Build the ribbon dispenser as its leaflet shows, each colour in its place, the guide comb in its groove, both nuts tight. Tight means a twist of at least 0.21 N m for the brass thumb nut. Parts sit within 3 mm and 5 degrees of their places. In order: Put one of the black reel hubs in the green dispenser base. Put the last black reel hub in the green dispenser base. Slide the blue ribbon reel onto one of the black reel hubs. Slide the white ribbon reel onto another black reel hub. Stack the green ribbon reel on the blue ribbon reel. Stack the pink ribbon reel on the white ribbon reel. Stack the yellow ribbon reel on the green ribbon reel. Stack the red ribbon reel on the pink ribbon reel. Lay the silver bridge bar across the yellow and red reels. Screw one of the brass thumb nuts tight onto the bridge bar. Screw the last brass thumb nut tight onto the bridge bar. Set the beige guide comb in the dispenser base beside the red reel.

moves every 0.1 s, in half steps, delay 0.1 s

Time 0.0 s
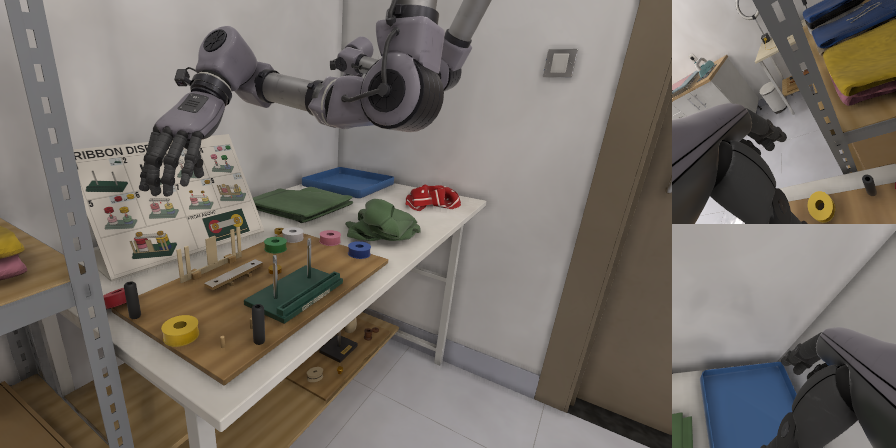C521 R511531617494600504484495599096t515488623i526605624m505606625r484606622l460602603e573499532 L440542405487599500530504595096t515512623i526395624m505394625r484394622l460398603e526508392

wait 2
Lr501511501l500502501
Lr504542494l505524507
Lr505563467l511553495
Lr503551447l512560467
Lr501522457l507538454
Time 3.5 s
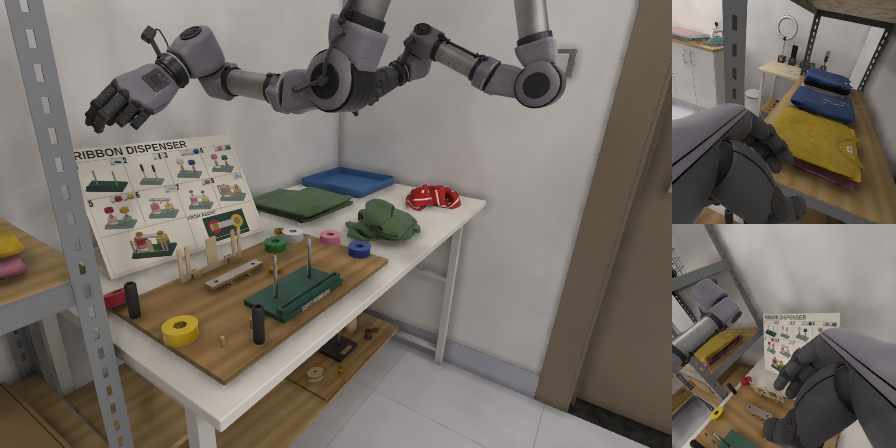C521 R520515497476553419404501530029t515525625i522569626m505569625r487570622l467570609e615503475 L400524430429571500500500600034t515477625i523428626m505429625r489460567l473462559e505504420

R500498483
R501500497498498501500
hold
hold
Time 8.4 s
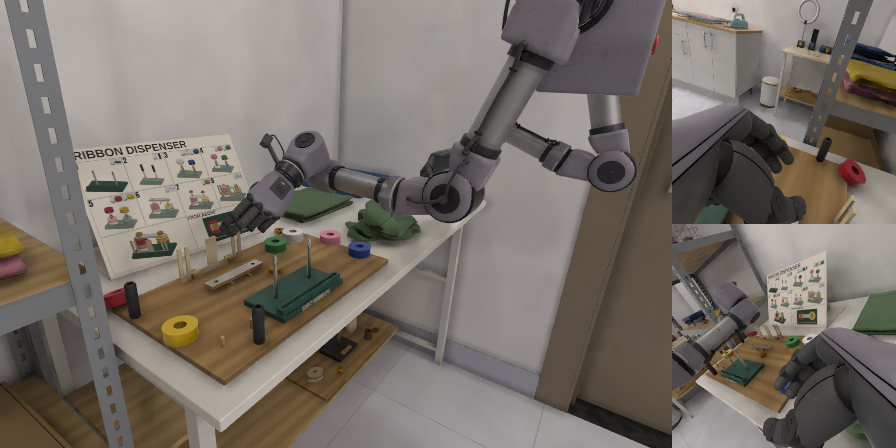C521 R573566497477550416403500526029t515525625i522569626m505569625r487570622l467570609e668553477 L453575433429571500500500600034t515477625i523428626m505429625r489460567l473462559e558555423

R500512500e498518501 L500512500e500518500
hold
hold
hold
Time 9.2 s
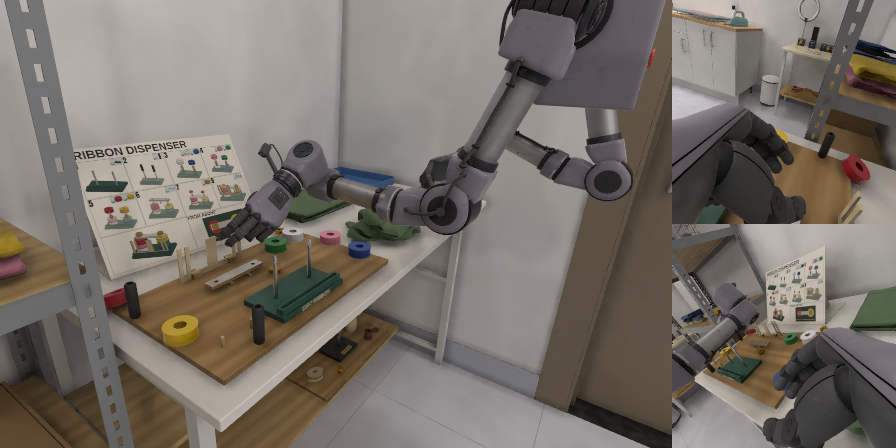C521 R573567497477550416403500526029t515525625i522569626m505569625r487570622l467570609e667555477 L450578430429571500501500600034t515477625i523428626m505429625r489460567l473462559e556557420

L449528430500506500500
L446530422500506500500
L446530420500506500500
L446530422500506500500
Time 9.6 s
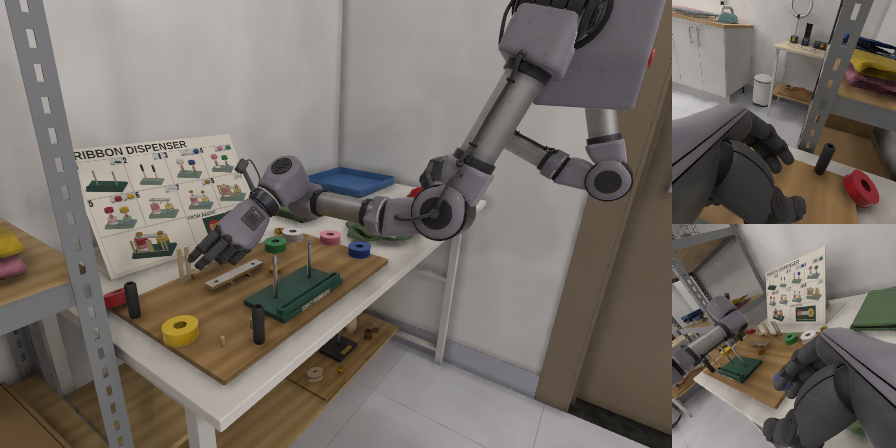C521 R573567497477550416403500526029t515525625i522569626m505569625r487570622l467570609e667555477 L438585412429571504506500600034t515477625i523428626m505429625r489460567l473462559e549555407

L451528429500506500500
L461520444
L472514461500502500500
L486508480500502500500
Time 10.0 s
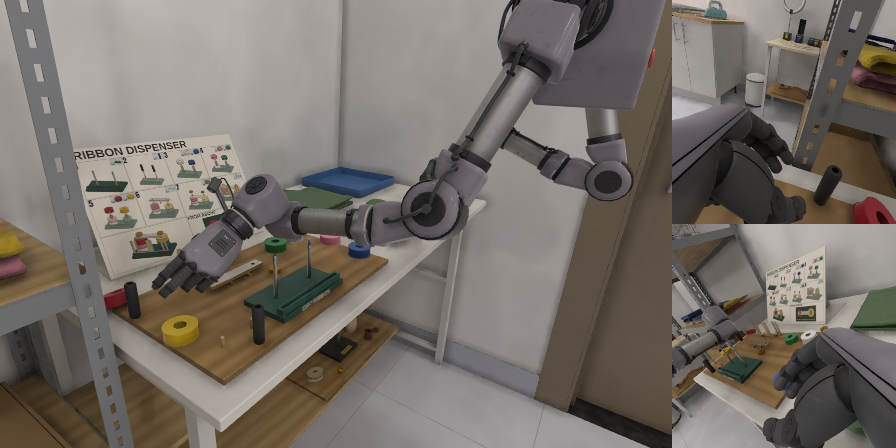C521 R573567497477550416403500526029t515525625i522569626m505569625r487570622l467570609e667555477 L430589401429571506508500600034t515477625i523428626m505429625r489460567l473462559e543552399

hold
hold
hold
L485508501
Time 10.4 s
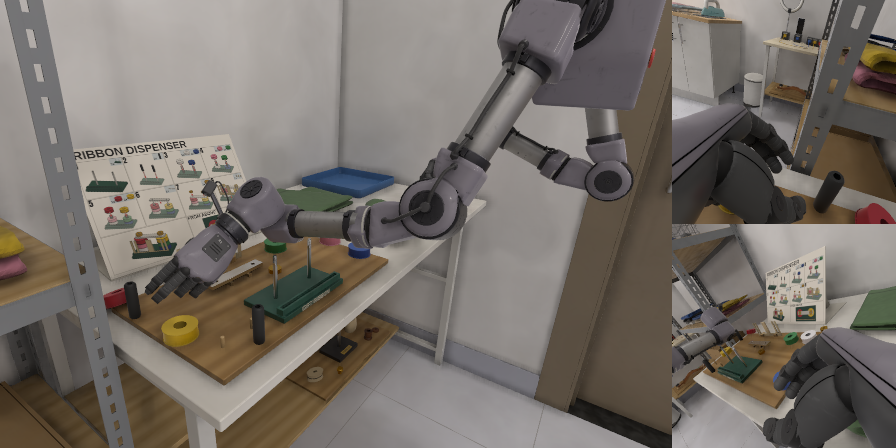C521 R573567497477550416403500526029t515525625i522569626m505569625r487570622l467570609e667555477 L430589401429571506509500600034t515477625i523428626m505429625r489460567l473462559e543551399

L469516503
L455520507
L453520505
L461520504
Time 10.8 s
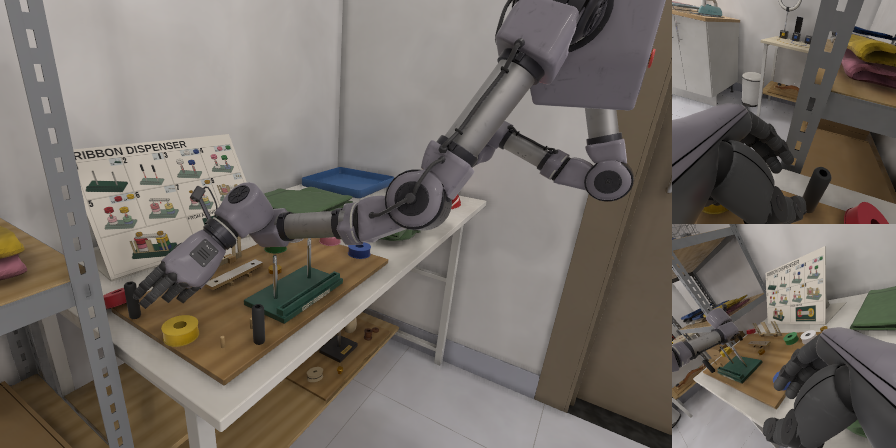C521 R573567497477550416403500526029t515525625i522569626m505569625r487570622l467570609e667555477 L422593401429571506509500600034t515477625i523428626m505429625r489460567l473462559e536548405

R500500500 L467516504t500497500i500503500m500502500
L474514504t500494500i499506500m500505500
L477512502
L485508501t500495500i499506500m500505500
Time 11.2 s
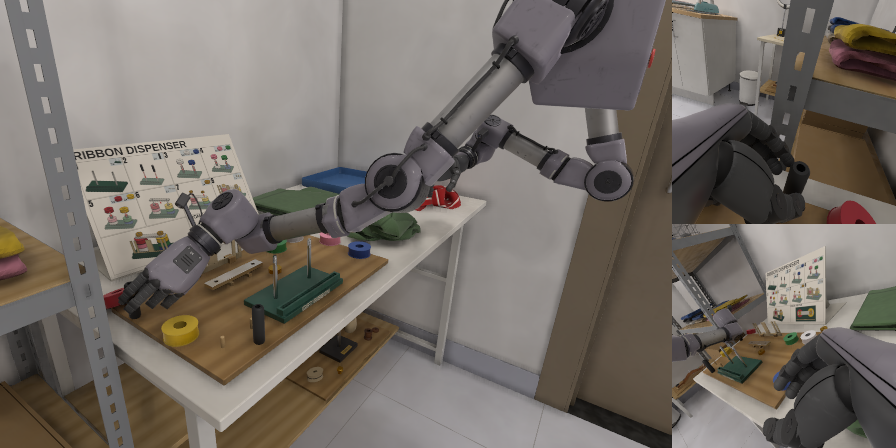C521 R573567497477550416403500526029t515525625i522569626m505569625r487570622l467570609e667555477 L415596402429571506509500600024t515473625i522433626m505433625r489460567l473462559e528543411

Lt500495500i499506500m500505500
Lt500495500i499506500m500505500
Lt500495500i499507500m500505500
Lt500500499i500502500m500505500
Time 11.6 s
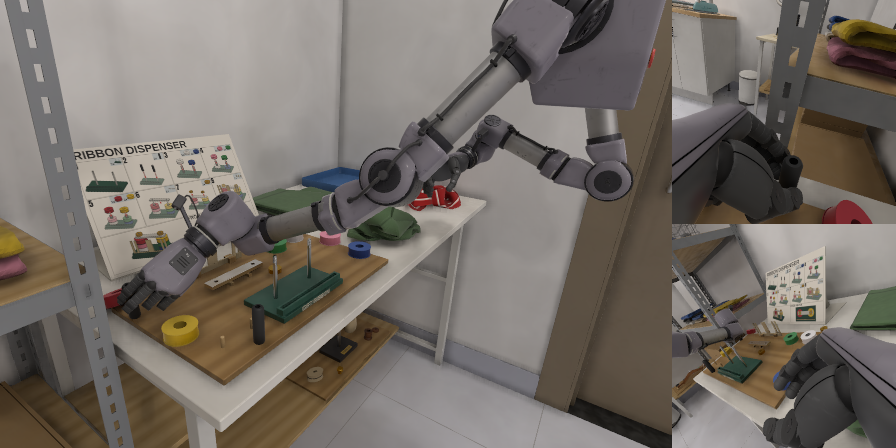C521 R573567497477550416403500526029t515525625i522569626m505569625r487570622l467570609e667555477 L415597402429571506509500600015t515469625i522439626m505439626r489460567l473462559e528542411

Lt500496499i500503499m500501500
Lt501491497i500505498m500502498r500500498l500500499
Lt501489497r500500497l500500497
Lr500500497
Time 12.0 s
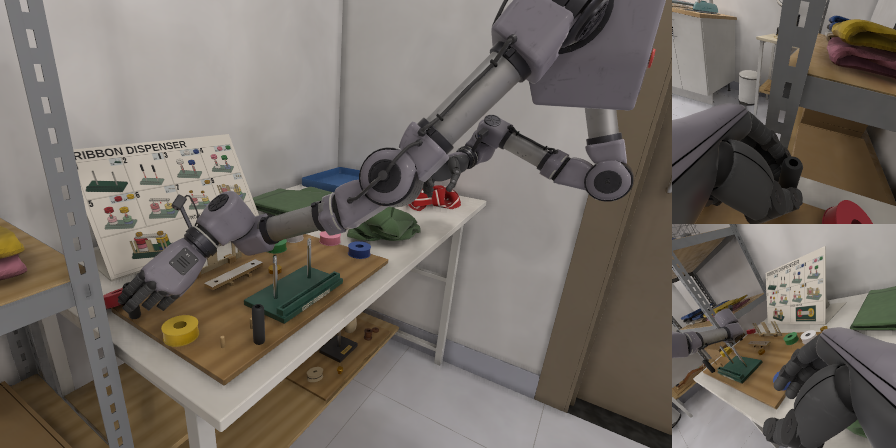C521 R573567497477550416403500526029t515525625i522569626m505569625r487570622l467570609e667555477 L415597402429571506509500600014t515469624i522440626m505439625r489460565l473462558e528542411

Lt501491498m500503499r500500497
L500498500i500506498r500500497l500500498
Lr500500497l500500498
L500496500
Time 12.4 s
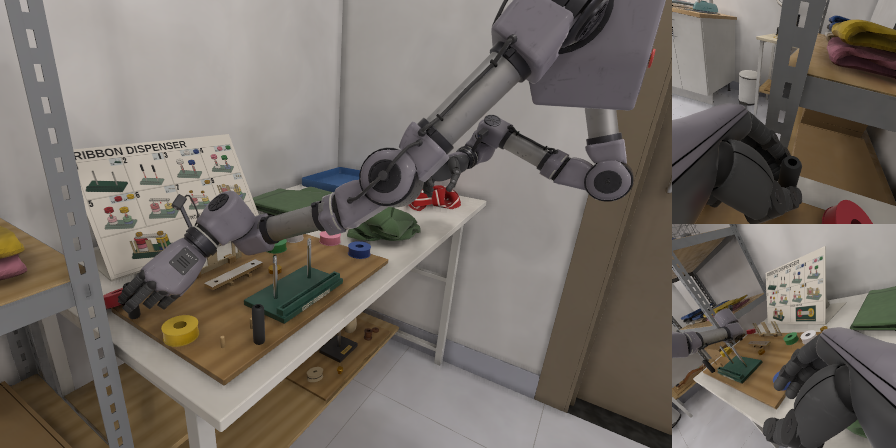C521 R573567497477550416403500526029t515525625i522569626m505569625r487570622l467570609e667555477 L415597402429571506509500600014t515469625i522440626m505439625r489460561l473462555e528542411

L502478499r500499497l500500498
L509460501500502500500
L536454505500508500500
L569456512500514500500i500505499r500499499l500499499
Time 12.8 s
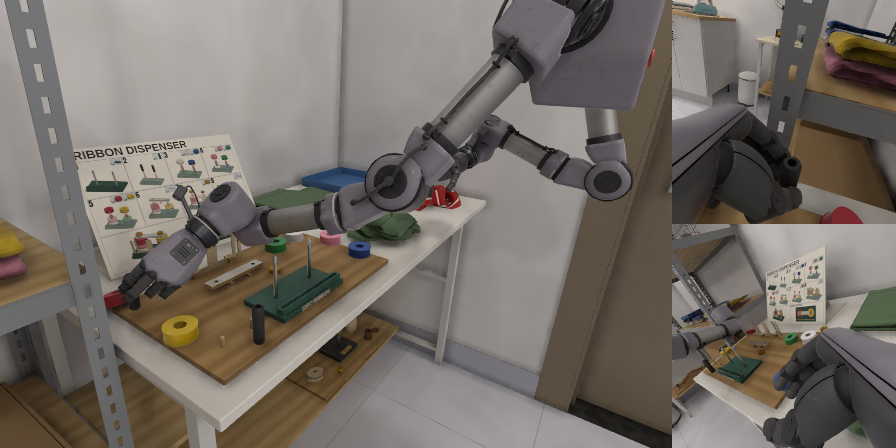C521 R572567497477550416403500526029t515525625i522569626m505569625r487570622l467570609e667555478 L418589403430571508511500599014t515469625i522440626m505439625r488459558l473462554e533546406

L590462517500518500500
L595464519500518500500
L593464520500520500500
L595462519500520500500
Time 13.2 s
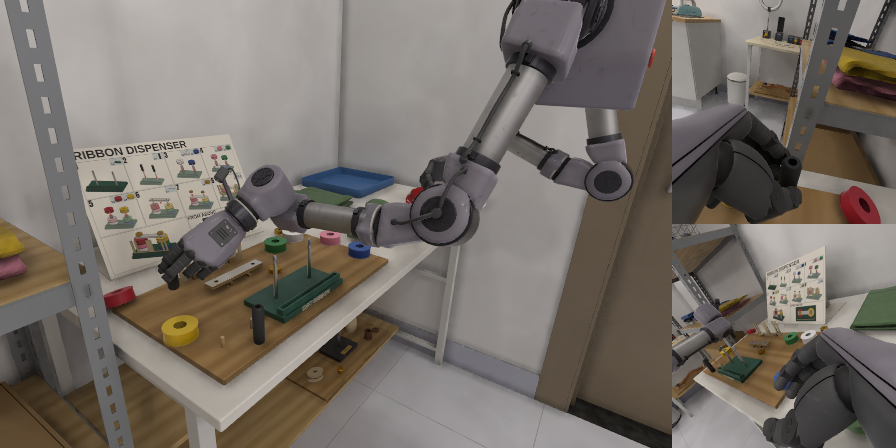C521 R573567497478550416403500526029t515525625i522569626m505569625r487570622l467570609e667555478 L438581407431571517524500597014t515468625i522440626m505439625r488458558l473461553e552554392

L595464517500520500500
L595464519500520500500
L595464519500520500500
L593464518500520500500
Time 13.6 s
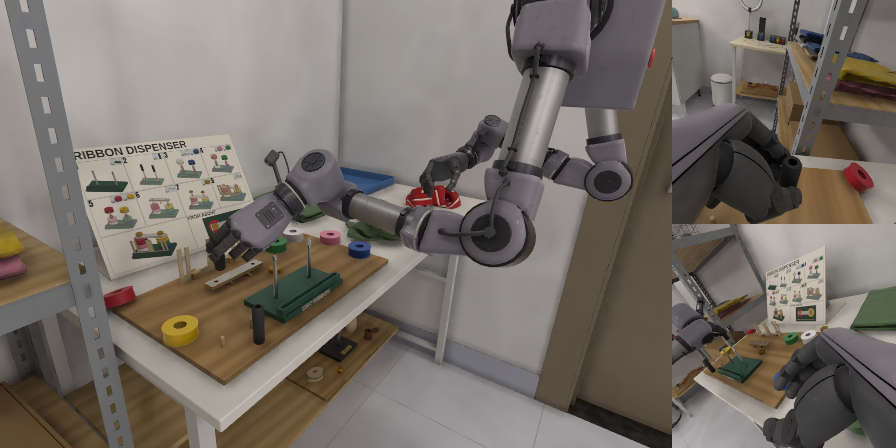C521 R573567497478550416403500526029t515525625i522569626m505569625r487570622l467570609e667555478 L458573411434571526537500593014t515468625i522440626m505439625r488458558l473461553e568555381

L591464519500520500500
L584470517502518499500
L561488513502512499500
L537504507500508500500
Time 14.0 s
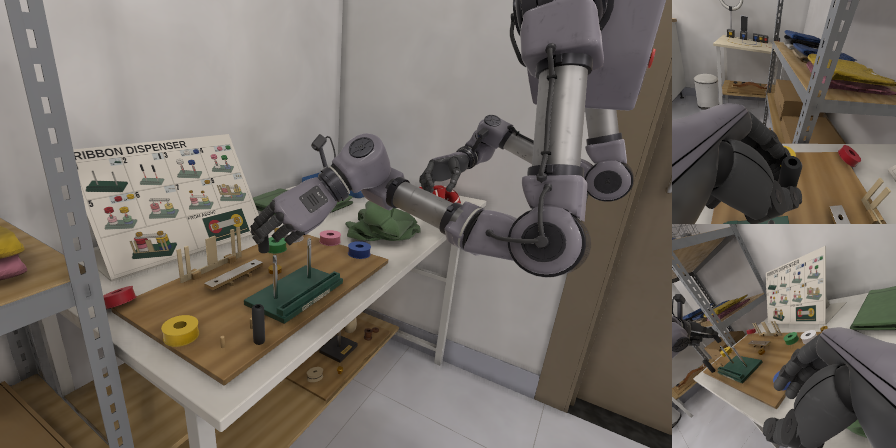C521 R573567497478550416403500526029t515525625i522569626m505569625r487570622l467570609e667555478 L475568415438571534548500588014t515468625i522440626m505439625r488458558l473461553e582555376

L517508504
hold
hold
hold
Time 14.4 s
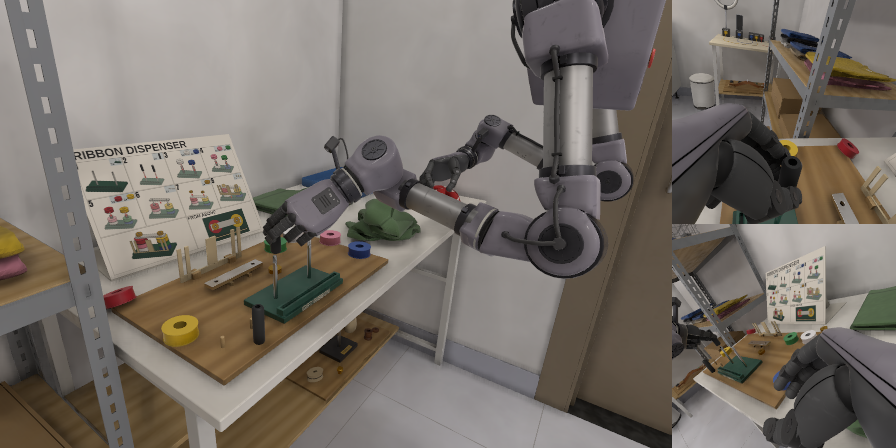C521 R573567497477550416403500526029t515525625i522569626m505569625r487570622l467570609e667555477 L477569415439571535550500587014t515468625i522440626m505439625r488458558l473461553e585555376

hold
L501504502497502499500
L501506504493502498500
L502506506493500498500
L502504506493498498500
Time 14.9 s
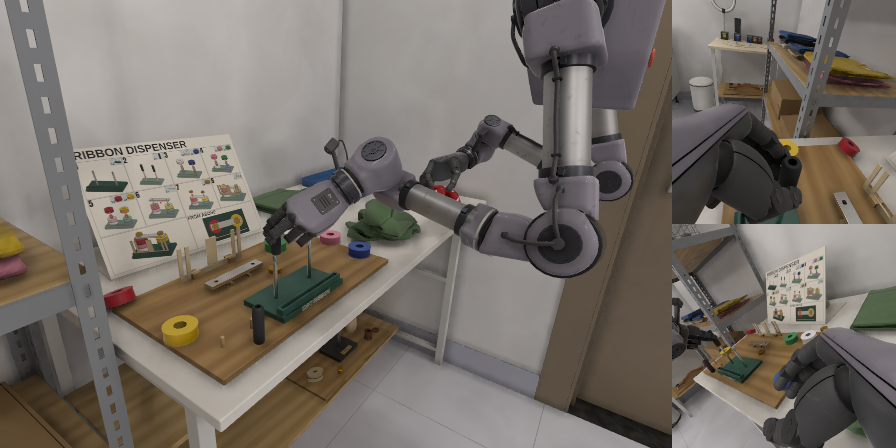C521 R573567497477550416403500526029t515525625i522569626m505569625r487570622l467570609e667555477 L478570416440573533550503586014t515468625i522440626m505439625r488458558l473461553e586556379

L501506502
L500508500
L500512500
L500514500
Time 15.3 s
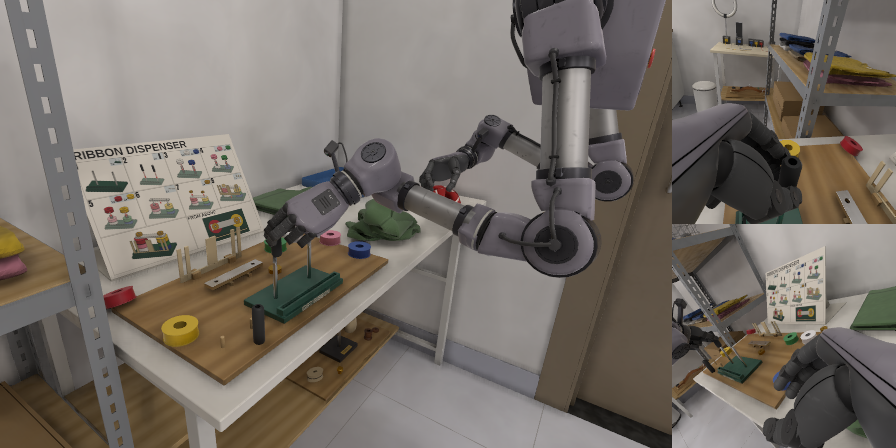C521 R573567497477550416403500526029t515525625i522569626m505569625r487570622l467570609e667555477 L478571416439573531550504587014t515468625i522440626m505439625r488458558l473461553e586556381

L502514499
hold
hold
hold
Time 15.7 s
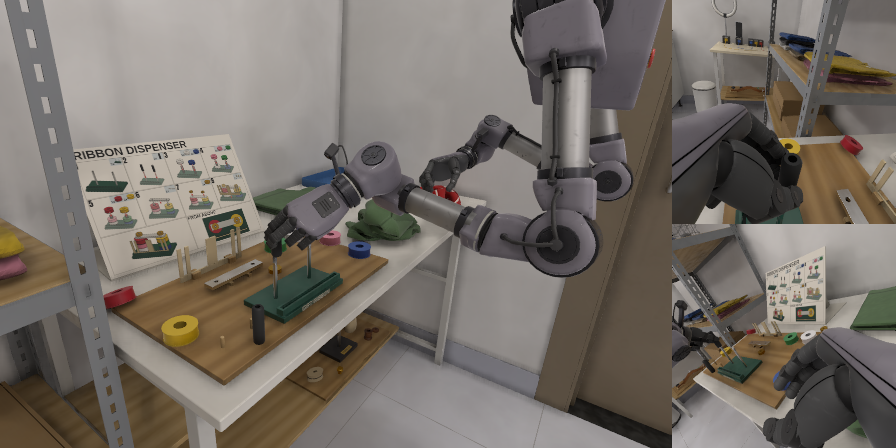C521 R573567497477550416403500526029t515525625i522569626m505569625r487570622l467570609e667555477 L478572416439573531550504587014t516468625i522440626m505439625r488458558l473461553e587556381

L500500500
L500494500
L500490500
L500488500
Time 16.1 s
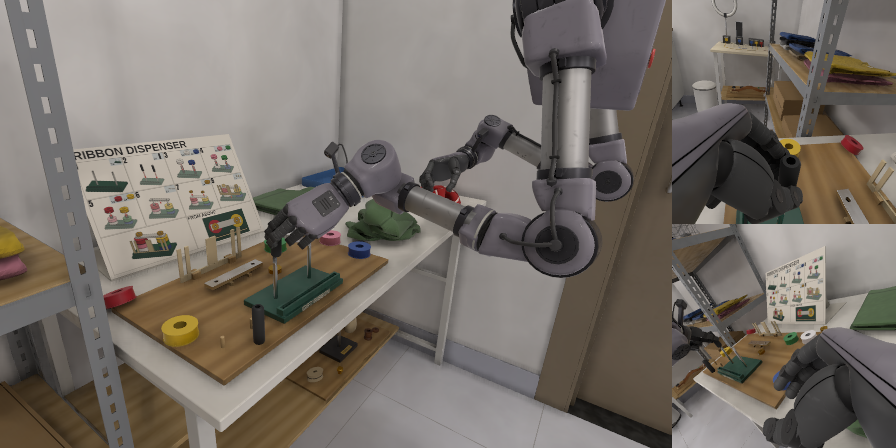C521 R573567497477550416403500526029t515525625i522569626m505569625r487570622l467570609e667555477 L478571416440573531550504587014t516468625i522440626m505439625r488458558l473461553e586556381

L500492500
hold
hold
L496502500499500498500
L494506500498500494500
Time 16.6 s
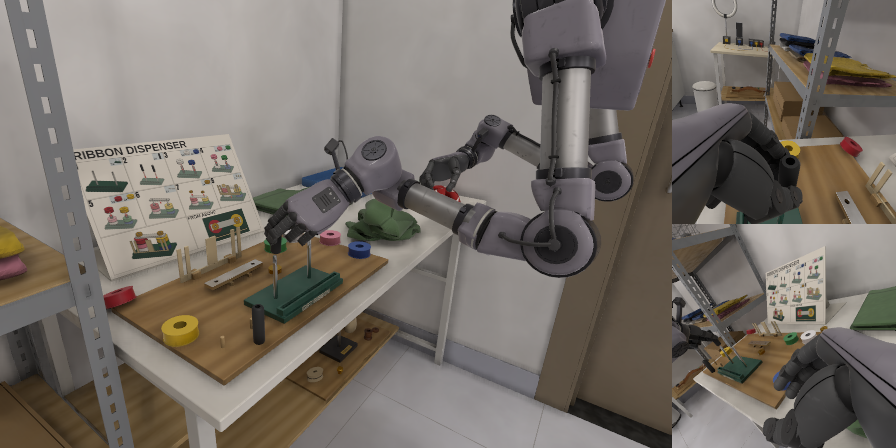C521 R573567497477550416403500526029t515525625i522569626m505569625r487570622l467570609e667555477 L478570416440574531550504587014t515468624i522440626m505439625r488458558l473461553e586556381

L494508500497500493500
L496506500497500493500
L497508499
L499508498
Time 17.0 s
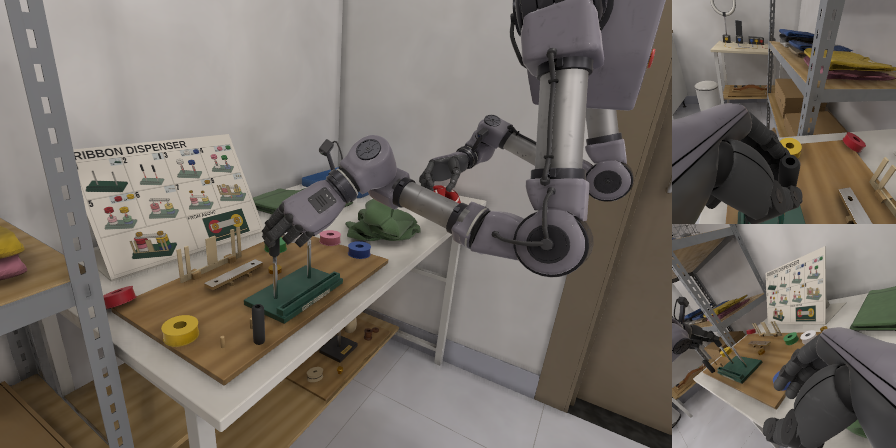C521 R573567497477550416403500526029t515525625i522569626m505569625r487570622l467570609e667555477 L477571416444577530550503586014t515468624i522440626m505439625r488458558l473461553e583557381

L500512500
L500514500
Lt500492498i500506498l500499499
hold
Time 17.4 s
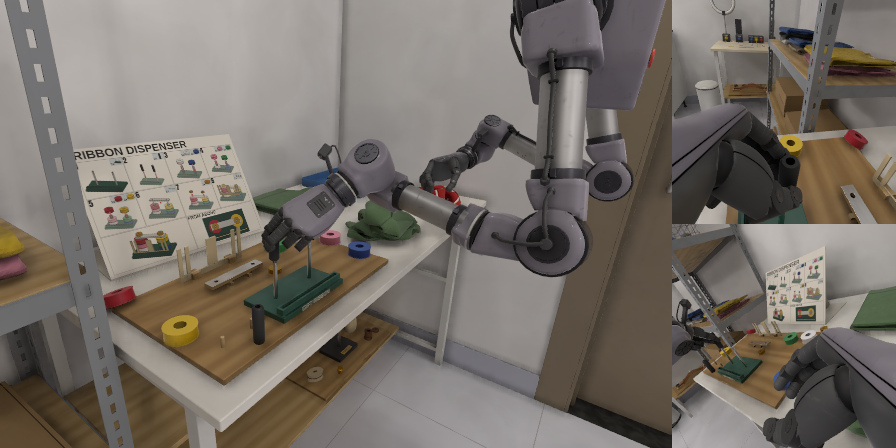C521 R573567497477550416403500526029t515525625i522569626m505569625r487570622l467570609e667555477 L477574416444577530550503587014t515468624i522440626m505439625r488458558l473461553e584557381

hold
L500524500
L500548500
L503564501
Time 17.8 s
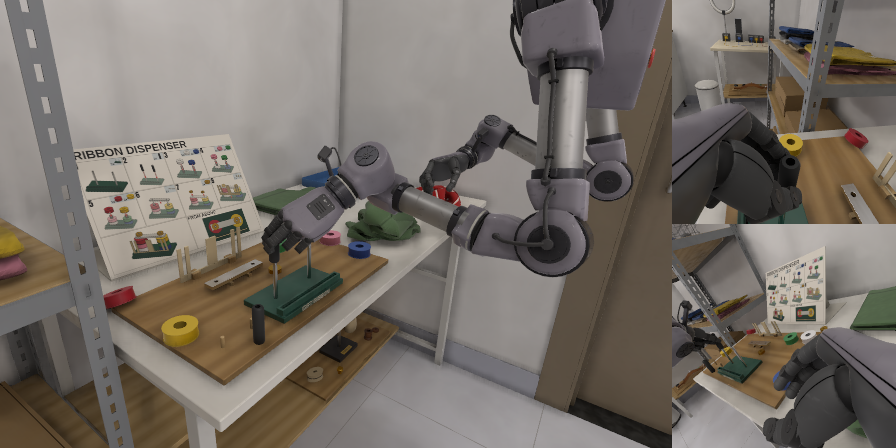C521 R573567497477550416403500526029t515525625i522569626m505569625r487570622l467570609e667555477 L477577416444577530550503587014t515468625i522441626m505439625r488458558l472460552e585557382

L500566500
L500560500
L500550500
L500536500
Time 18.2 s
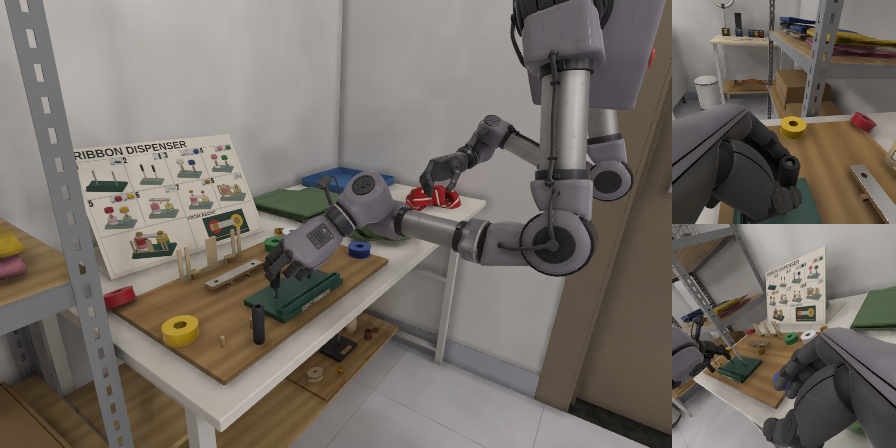C521 R573567497477550416403500526029t515525625i522569626m505569625r487570622l467570609e667555477 L477591416444577530550503587014t515468625i522441626m505439625r488458558l472460552e588557384

L500526500t500494499i500504499m500502500
L500514500502498499500t500498500i500501500m500501500
L501506502502496499500t500501500i500499500m500499500
hold
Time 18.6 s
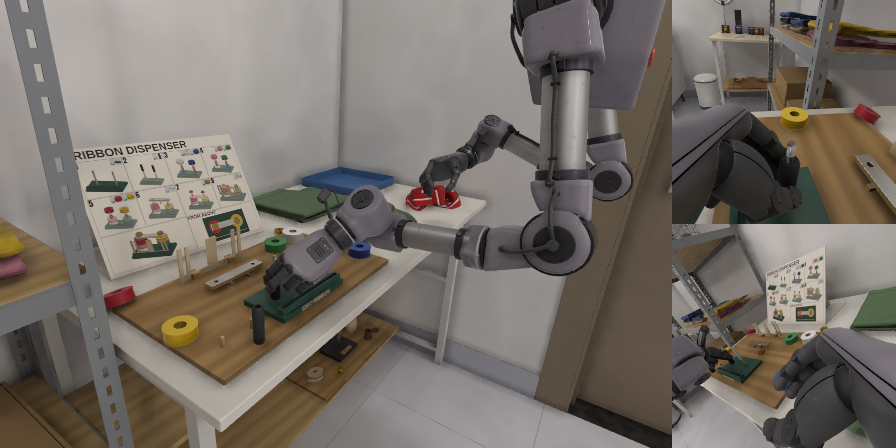C521 R573567497477550416403500526029t515525625i522569626m505569625r487570622l467570609e667555477 L477594416443577530549503587015t515469625i522440626m505438625r488458558l472460552e588558385

Lt500501500i500499500m500499500
Lt500501500i500499500m500499500
Lt500503500i500497500m500497500
Lt500506500i501492500m500493500r500501502l500501502
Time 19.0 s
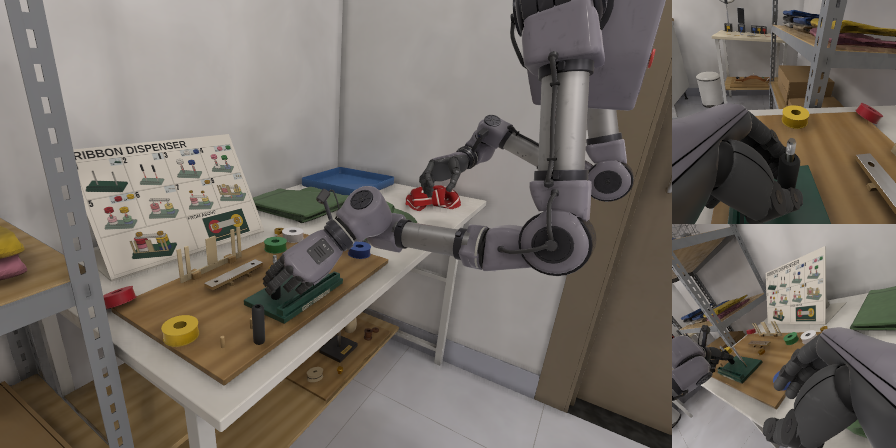C521 R573567497477550416403500526029t515525625i522569626m505569625r487570622l467570609e667555477 L477595416443577529548503587019t515471625i522438626m505436625r488458558l472460552e588558385

L500486500t500507500i501491500m500493500r500501505l500501504
L502464499t500504500m500496500r500501506l500501505
L501436497r500501505l500501504
L500416496r500501503l500501503
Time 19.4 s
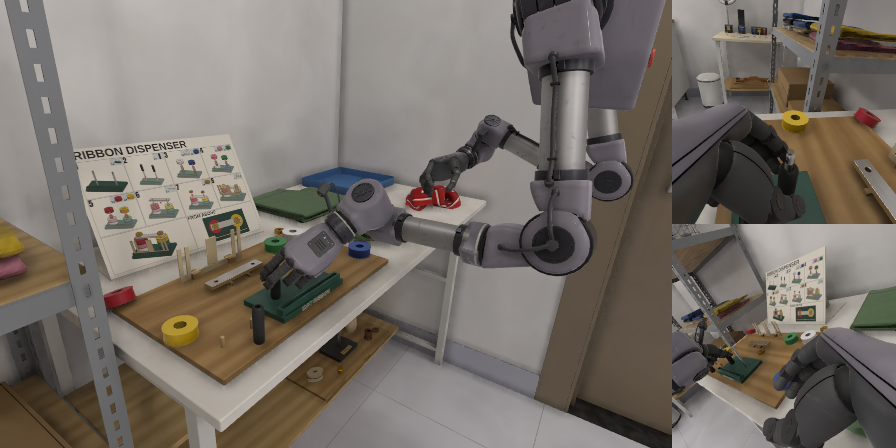C521 R573567497477550416403500526029t515525625i522569626m505569625r487570622l467570609e667555477 L477588416443577529548502587032t515477625i523429626m505430625r489460564l473462557e587557384

L503404486498498501500r500500502l500501502
L509406473499496503500t500499500i500502500m500501500
L520444452501494504500t500501500i500500499m500499500r500500501l500500501
L530494428503488507500
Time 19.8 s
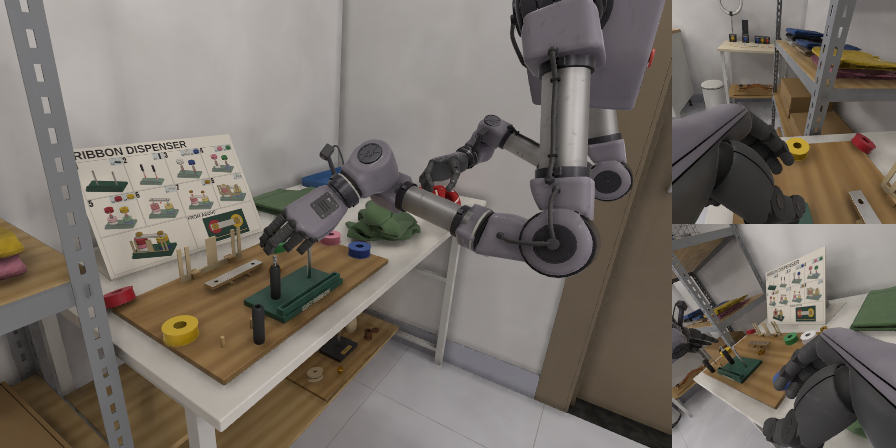C521 R573567497477550416403500526029t515525625i522569626m505569625r487570622l467570609e667555478 L479570410441576528546503589031t515476625i523430626m505430625r489460566l473462559e585554373

L534528421504482511500
L533538425508474514500i500499500
L529538437508470516500
L524534450506470517500
